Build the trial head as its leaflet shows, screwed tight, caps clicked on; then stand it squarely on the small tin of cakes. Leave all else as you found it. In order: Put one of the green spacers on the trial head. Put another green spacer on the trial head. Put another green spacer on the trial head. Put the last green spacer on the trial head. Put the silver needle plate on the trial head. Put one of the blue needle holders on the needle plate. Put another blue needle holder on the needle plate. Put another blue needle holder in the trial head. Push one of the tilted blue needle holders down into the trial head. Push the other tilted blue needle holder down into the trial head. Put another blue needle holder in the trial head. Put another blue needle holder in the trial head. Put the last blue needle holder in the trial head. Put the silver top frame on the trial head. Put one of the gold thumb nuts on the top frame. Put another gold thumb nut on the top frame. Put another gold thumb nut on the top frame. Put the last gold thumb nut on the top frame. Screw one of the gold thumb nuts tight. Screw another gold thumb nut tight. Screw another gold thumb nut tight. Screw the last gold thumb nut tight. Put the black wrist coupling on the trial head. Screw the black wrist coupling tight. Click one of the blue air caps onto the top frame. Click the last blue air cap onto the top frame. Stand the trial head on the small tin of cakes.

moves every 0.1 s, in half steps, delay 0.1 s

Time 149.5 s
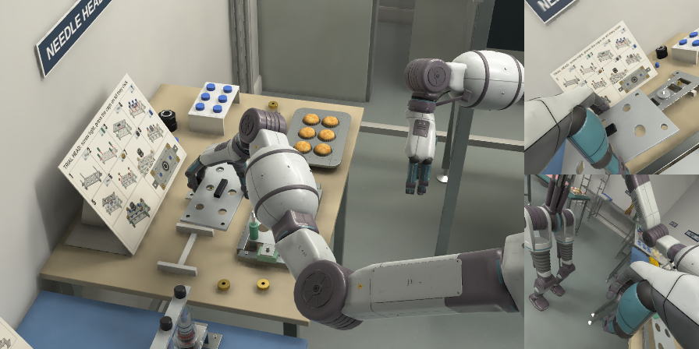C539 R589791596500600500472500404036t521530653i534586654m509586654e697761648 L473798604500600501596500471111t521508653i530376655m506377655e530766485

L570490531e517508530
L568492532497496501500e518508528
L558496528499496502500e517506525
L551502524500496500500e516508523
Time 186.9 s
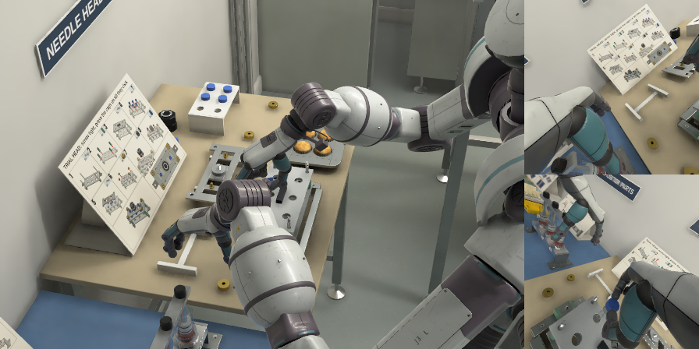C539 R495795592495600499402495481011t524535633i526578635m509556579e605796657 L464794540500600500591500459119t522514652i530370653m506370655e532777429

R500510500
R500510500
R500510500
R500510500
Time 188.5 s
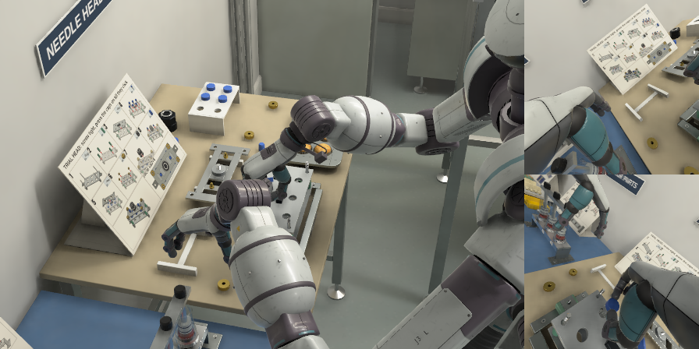C539 R495804592495600499402495481011t524535633i526578635m509556579e610798656 L464794540500600500591500459119t522514652i530370653m506370655e532777429

R500510500
R500508500
hold
hold
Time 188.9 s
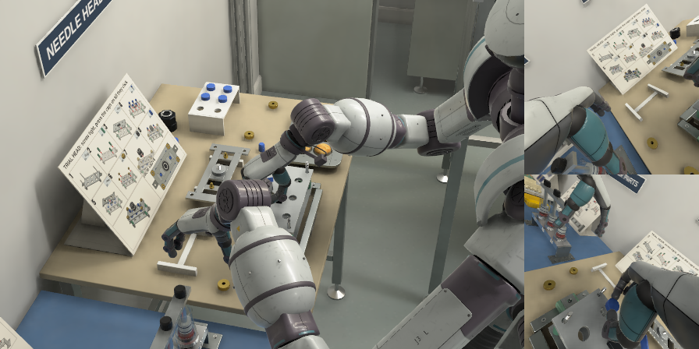C539 R495806592495600499402495481011t524535633i526578635m509556579e611799656 L464794540500600500591500459119t522514652i530370653m506370655e532777429

hold
R502502501501498498500
R503506499
R501508498
R500510500
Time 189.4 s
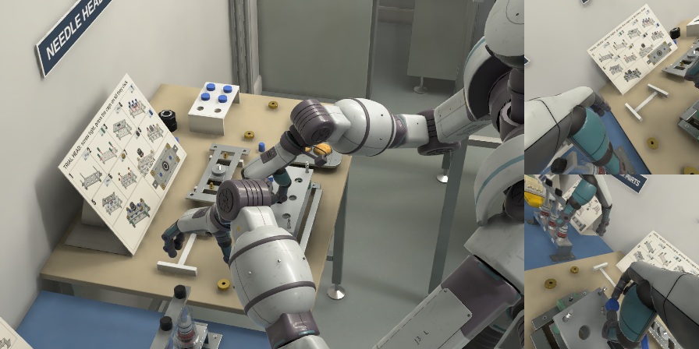C539 R495807592496600499402496480011t524535633i526578635m509556579e611798656 L464794540500600500591500459119t522514652i530370653m506370655e532777429

R500510500
R500510500
R500510500
R500510500
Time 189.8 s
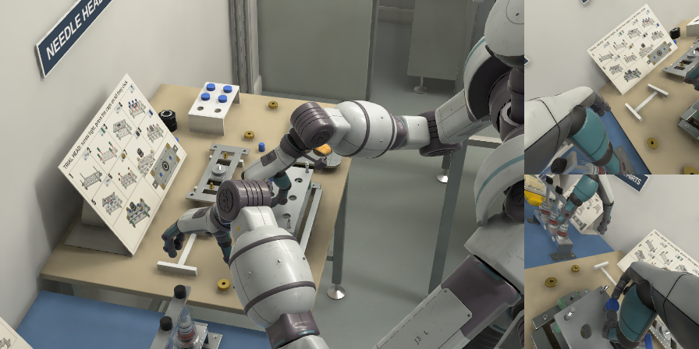C539 R495809592496600499402496480011t524535633i526578635m509556579e612799656 L464794540500600500591500459119t522514652i530370653m506370655e532777429

R500510500
R500510500
R500510500
R500510500
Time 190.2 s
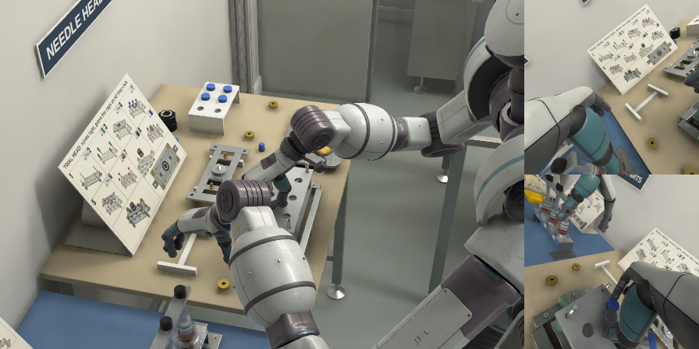C539 R495811592496600499402496480011t524535633i526578635m509556579e613799656 L464794540500600500591500459119t522514652i530370653m506370655e532777429

R500508500
hold
hold
hold
R500498500t501503499i500497499
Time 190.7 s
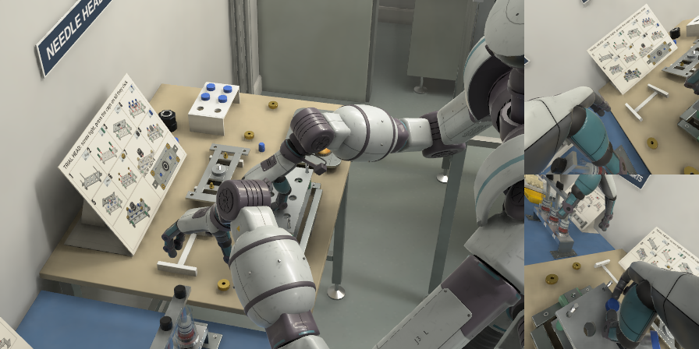C539 R495812592496600499402496480011t524535633i526578635m509556579e614800656 L464794540500600500591500459119t522514652i530370653m506370655e532777429

R499494502t501500500i500499500
R500478504t500499500i500501500
R499464513
R490466546t499499500i500501500
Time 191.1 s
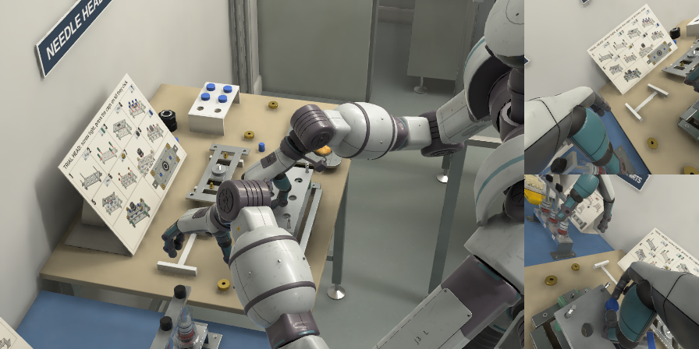C539 R495810593496600499402496480013t525535633i526579636m509556579e613799656 L464794540500600500591500459119t522514652i530370653m506370655e532777429

R481478578500498500500t500498500e506470535
R477484595498496499500t500494501i500505499m500500501
R476486599498496499500t500494500i499507499m500499506
R475486601500496500500t500498500m500498509
